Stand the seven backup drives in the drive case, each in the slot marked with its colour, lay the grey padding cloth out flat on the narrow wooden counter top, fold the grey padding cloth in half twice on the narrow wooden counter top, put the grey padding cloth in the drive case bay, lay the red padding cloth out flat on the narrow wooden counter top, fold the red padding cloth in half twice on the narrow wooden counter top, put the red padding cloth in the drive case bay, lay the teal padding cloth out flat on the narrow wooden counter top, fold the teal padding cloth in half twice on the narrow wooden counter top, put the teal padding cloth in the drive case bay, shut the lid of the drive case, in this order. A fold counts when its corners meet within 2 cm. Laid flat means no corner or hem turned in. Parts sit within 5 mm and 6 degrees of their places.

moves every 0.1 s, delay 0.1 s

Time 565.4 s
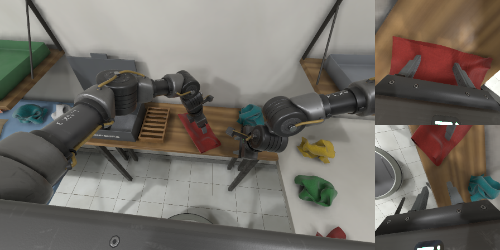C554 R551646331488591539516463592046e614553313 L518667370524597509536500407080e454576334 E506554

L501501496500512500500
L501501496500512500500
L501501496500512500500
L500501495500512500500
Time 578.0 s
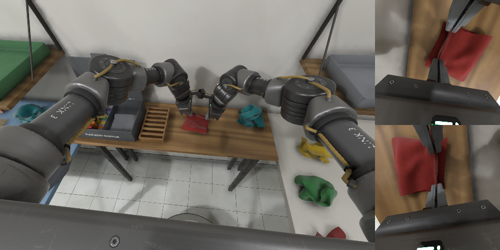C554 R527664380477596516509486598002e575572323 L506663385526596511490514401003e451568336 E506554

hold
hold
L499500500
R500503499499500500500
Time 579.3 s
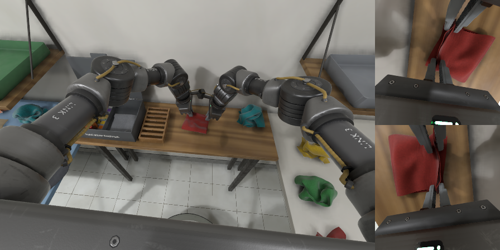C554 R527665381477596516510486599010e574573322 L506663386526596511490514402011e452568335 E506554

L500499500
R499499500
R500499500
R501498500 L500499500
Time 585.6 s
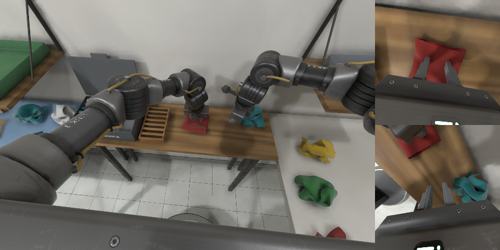C554 R551641361495598521547484587024e605558318 L513666380507597525597499476038e461578331 E506554

L500501497500505500503
L500501494500508500500
L500501492500510500500e491496504
Re500496500 L500501490500512500500e489496504
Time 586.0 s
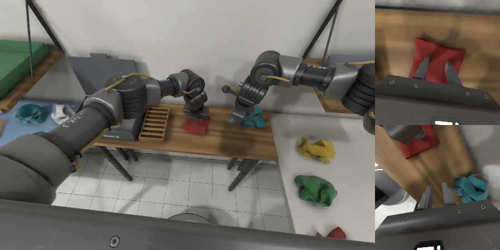C554 R551641361495598521547484587024e605558317 L514666379509597524595499469041e459578332 E506554

L500501490500514500497
L499501490500514500500
L500501490500514500500
L500501489500514500500
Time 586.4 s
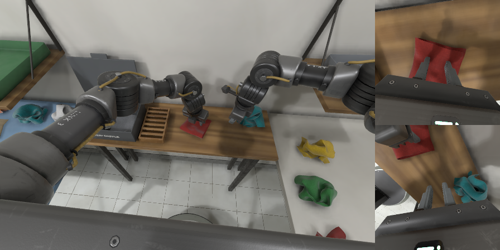C554 R551641361495598521547483586024e605557318 L514667375513596523588500452038e455576333 E506554

L500501489499514500500
L500501489499514501500
L500501490500514501503
L500501491500513500500
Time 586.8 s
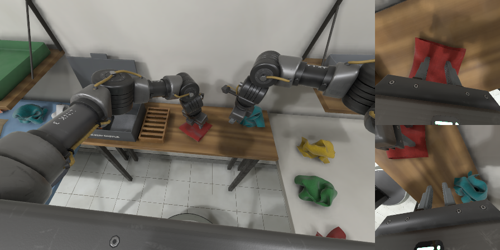C554 R551641361495598521547484587024e605557318 L514667371517597520577500436038e451576334 E506554

L500501491500513500500
L500501491500514500497
L500501491500514500500
L499501491499514500500
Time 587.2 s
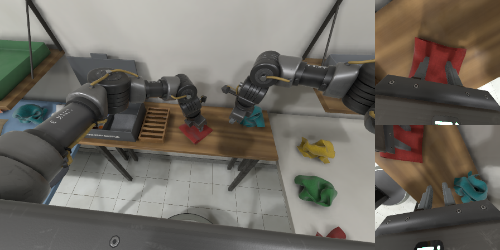C554 R551641361495598521547484587024e605557318 L514667367520596517564500423038e448575335 E506554

L499501491499514500500
L500501491500514500500
L500501491500514500500e498494502
L500501491500514500500
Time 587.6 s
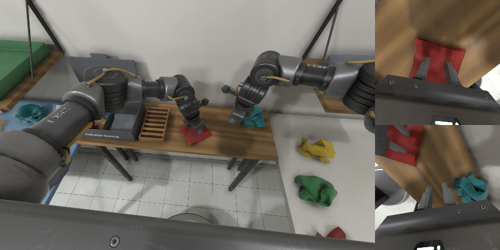C554 R551642361495598521547484587024e605557318 L514667364523596512548500412038e446574335 E506554

L499501491500514500500
L499501491500514500503
L499501491500514500500
L499501491500514500500
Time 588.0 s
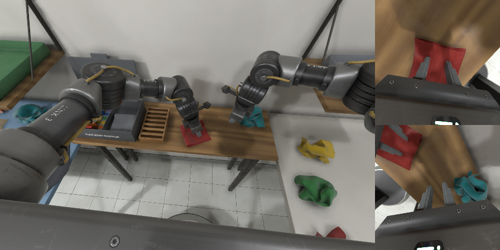C554 R551642361495598521547484587024e605557318 L514667360525596508530500405038e445572336 E506554

L500501491500513501500
L500501490500514501497
L500501489500514500500
L499501488499514500500
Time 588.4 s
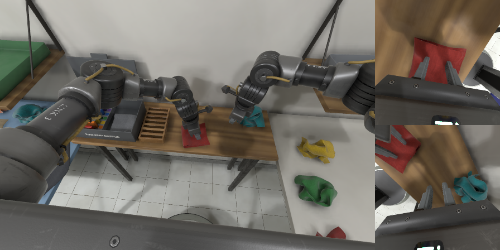C554 R551642361495598521547484587024e605557318 L514667357526597503511500401041e445571336 E506554

L498501487499513500500
L498501487500512500500
L498501486500510500500
L498501486500506500500
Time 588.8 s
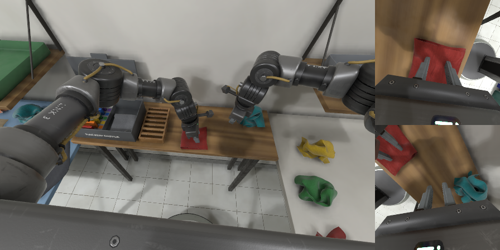C554 R551642361495598521547484587024e605557318 L514667352526596498494500400038e444570336 E506554

L498501486500503500503
L498501486500501500503
L498501487500500500503e498498501
L499501490499500500497e500497501
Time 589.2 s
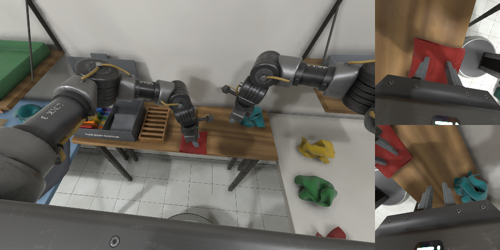C554 R551642361495598521547484587024e605557318 L513667346526596498490500401041e442570336 E506554

L499501493
hold
L500501498
hold
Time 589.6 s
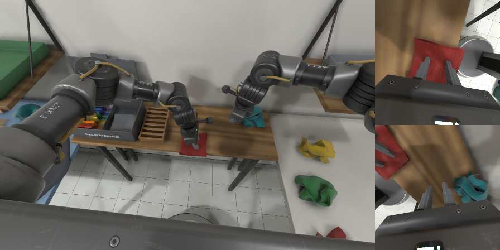C554 R551641361495598521547484587024e605557318 L513666344526596497490500401038e441570337 E506554

hold
L500501498500500501503
L500501497
L500501495
L499501495500500500497
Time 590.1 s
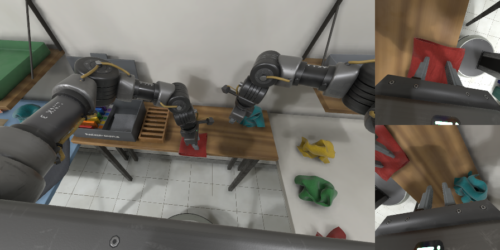C554 R551641361495598521547484587024e605557318 L513666343526597497490500401040e442569337 E506554

L499501495
L499501496
hold
hold
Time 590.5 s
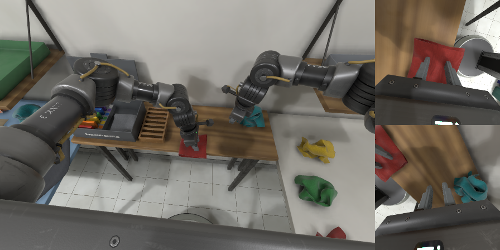C554 R551641361495598521547484587024e605557318 L512666342526597497490500401037e441570337 E506554

L500501499
hold
L500501500500500500503
L500501500
hold
L500501500500500500497
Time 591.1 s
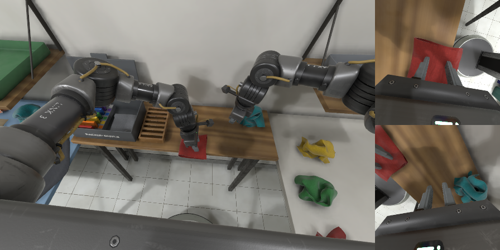C554 R551641361495598521547484587024e605557318 L512666341526597497490500401040e441570337 E506554

hold
hold
hold
hold
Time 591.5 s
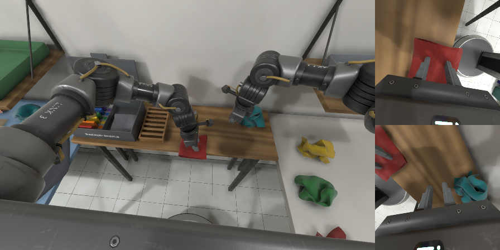C554 R551641361495598521547484587024e605557318 L513666341526597497490499401038e441570337 E506554

hold
L500500500
L500497500500500500503
L499494500500500500504
L499488500501500500500
L499483499502500500504
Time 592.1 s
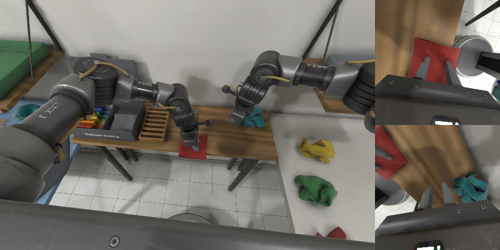C554 R551641361495598521547484587024e605557318 L512665341526597497490499401042e441569337 E506554

L498482496505500500500
L497485493509499501503
L497488491513499502500
L496491489515499502504
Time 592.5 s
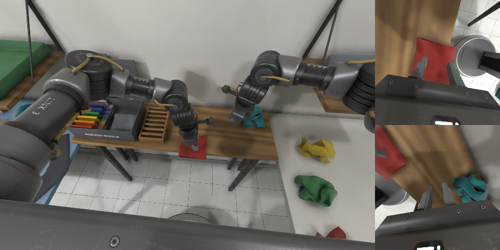C554 R551641361495598521547484587024e605557318 L512659340526597504490507401049e439565338 E506554

L496491488516500502500
L495492488517499503503
L496494489517499502500
L498497489517499502503
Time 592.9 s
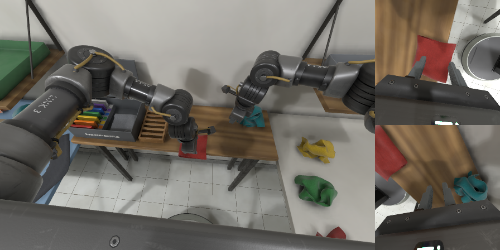C554 R551641361495598521547484587024e605557318 L510655335522593529491531405056e445563338 E506554

L499501490517499502500e540504494
L499504490517498502503e550506490
L500506489517498501500e561506483
L500506489517498501500e572504476
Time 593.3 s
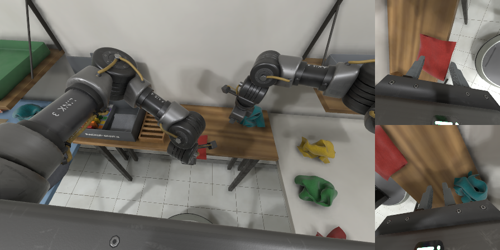C554 R551641361496598521547484587024e605557318 L509655331520586548492550414062e457564336 E506554

L501507492515499501500e575498469
L501508497512499501500e563498469
L500512501507499501500e537504477
L499515501504499501500e514514489
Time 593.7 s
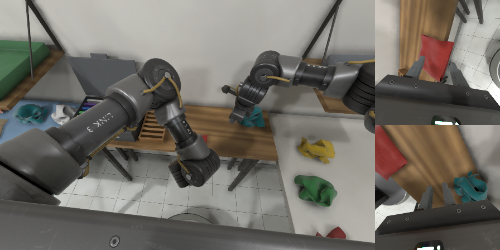C554 R551641361495598521547484587024e604557318 L509658328519574564492566426062e484564325 E506554

L499516501
L499515501501499500500
L500512501
L500508500e493511500
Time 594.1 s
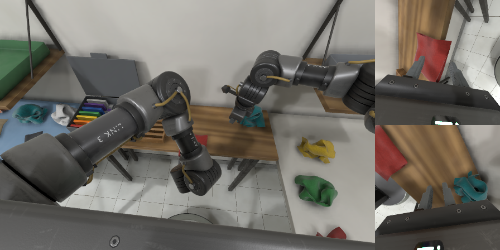C554 R551641361496598521547484587024e605557317 L509664328518572567493569428062e487570322 E506554

L500504500
hold
hold
hold
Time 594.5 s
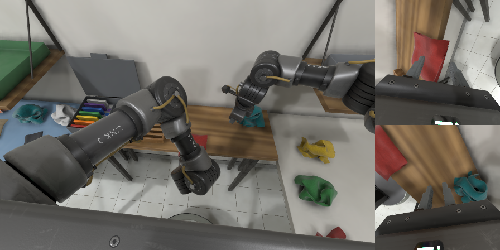C554 R551641361495598521547484587024e605557318 L509666328518572567493569428062e485573322 E506554

hold
L501502503500501499508e491502505
L501505506500503497514e481503511
L500508509499504496500e474501513
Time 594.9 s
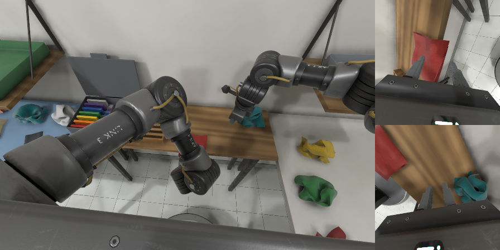C554 R551641361495598521547484586024e604557318 L509667329518572567493569428062e484573323 E506554

L500508510499504496512e474497514
L500506512500503497500e478495512
L501503511e485494509
L501502511500501499500e489493507
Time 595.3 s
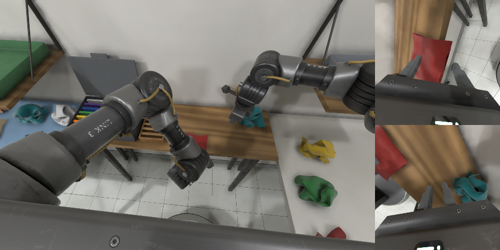C554 R551641361495598521547484587024e605557317 L510670333525571566493569428077e475573328 E506554

L502501511e491493506
L501500509e492495505
L500498506500501500494e491497504
L500496500e489501504
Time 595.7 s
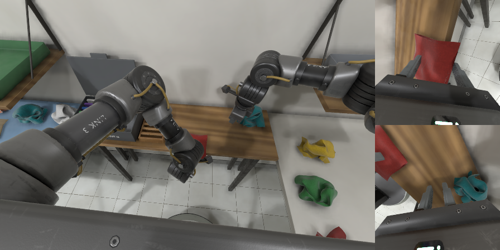C554 R551641361495598521547484587024e605557318 L510670337526571566493569428077e471571330 E506555

L500493497500500500489e488505503
L500492495e488508502
L499492495500500500490e488508502
L499491496e488507502
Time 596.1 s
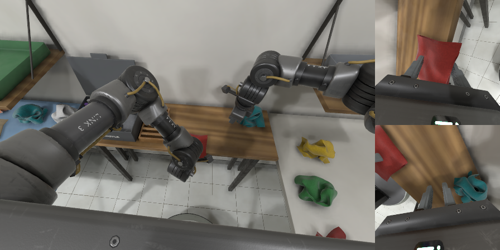C554 R551641361495598521547484587024e605557318 L510668337526571566493569428066e466573331 E506554

L500491497500500500492e489508501
L500491498e489508501
L500493499e490508500
L500496500
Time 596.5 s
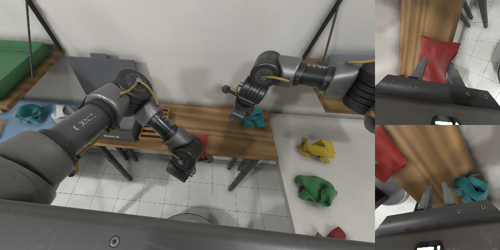C554 R551641361495598521547484587024e605557318 L510664335526571566492569428048e461575332 E506554

hold
hold
hold
L499500498500500500490
L499501496500500500481
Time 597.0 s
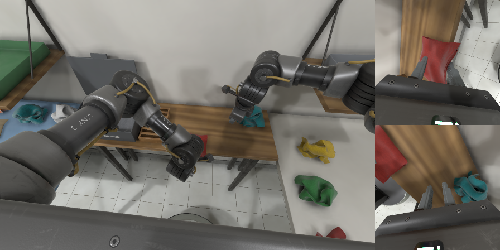C554 R551641361495598521547484587024e605557318 L510663336526571566493569428048e460577332 E506554

L499501496
L500501496500500500487
L500501496
L500502496500500500492
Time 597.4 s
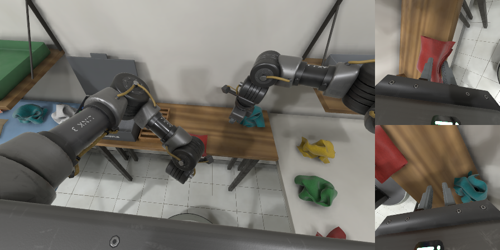C554 R551641361495598521547484587024e605557318 L510664334526571566493569428021e460578331 E506554

L500502496
L499501497500500500495
L499501497
L499501497500500500495
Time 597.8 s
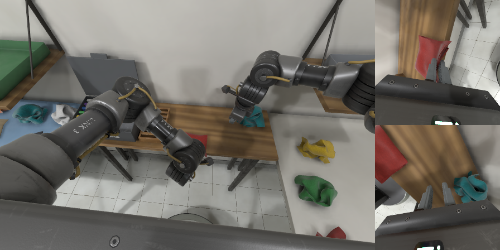C554 R551641361495598521547484587024e605557318 L510664333526571565493569428007e460580330 E506554

L500502496
L500503496
hold
hold
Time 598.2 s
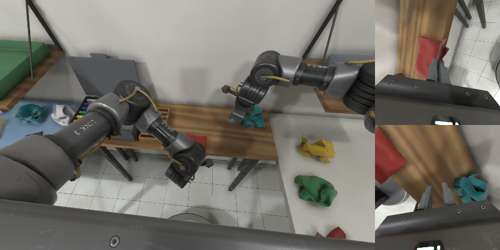C554 R551641361495598521547484587024e605557318 L510665331526571566493569428005e460582330 E506554

hold
hold
L500498501
L500496502498500500500
L500493504497499500500
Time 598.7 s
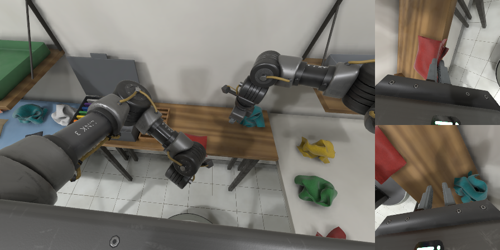C554 R551641361495598521547484587024e605557318 L509665331526571566493569428005e460582330 E506554

L500491506496499501500
L500488508495499501500e494478509
L500484511494500502500
L500482511493500502500
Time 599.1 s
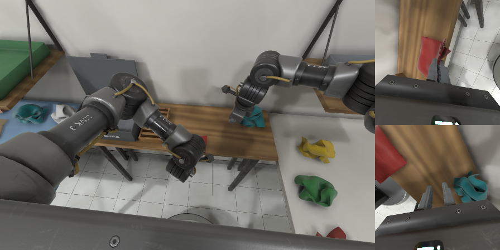C554 R551641361495598521547484587024e605557318 L509662334525574562493566425004e458577332 E506555

L500481512492499502500
L500481513491499503500
L500479514490499503500
L500479514490498503500
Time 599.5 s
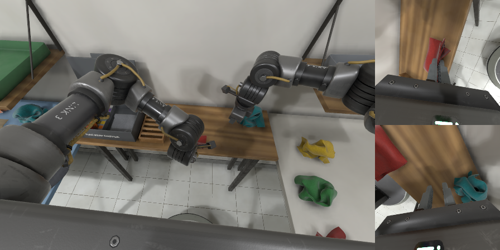C554 R551642361495598521547484587024e605557318 L510654339521581554492557418004e454566336 E506554

L499478514490498504500
L498478514490499504500
L497476515491499504500
L495475515491499503500
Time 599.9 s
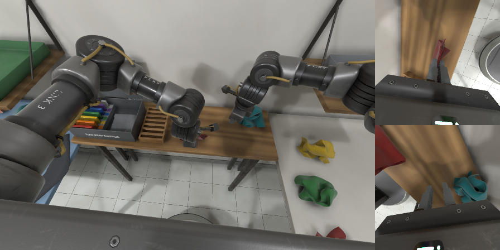C554 R551642361495598521547484587024e605557318 L509645344516589543491544411004e449556338 E506554

L493474516491499504500e491474502
L490474517492499504500e492474501
L489474517493499504500
L485475516494499503500
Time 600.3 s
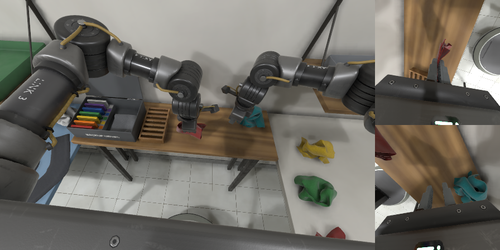C554 R551642361495598521547484587024e605558318 L507635351511594532490533406004e445546339 E506554

L480477516495499503500
L474481515496499502500e481476498
L468484515498499502500e477475497
L464486514e471480496
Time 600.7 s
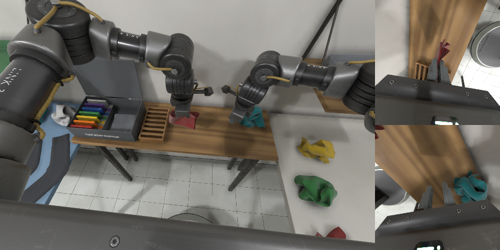C554 R551642361495598521547484587024e605557318 L499626358507597525490526404004e438537338 E506555

L461488513500500501500
L458488513501500501500
L458488514501499501500
L458489514501499502500
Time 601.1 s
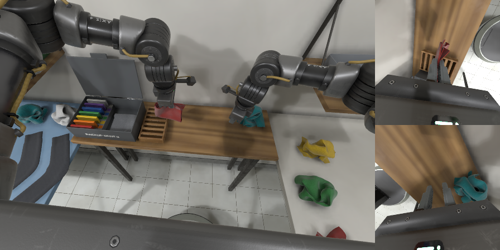C554 R551641361495598521547484587024e605557318 L483620363505597525490526404004e424530337 E506555

L460490513
L462492512501500501500
L463494513502500500500e468495489
L464497513
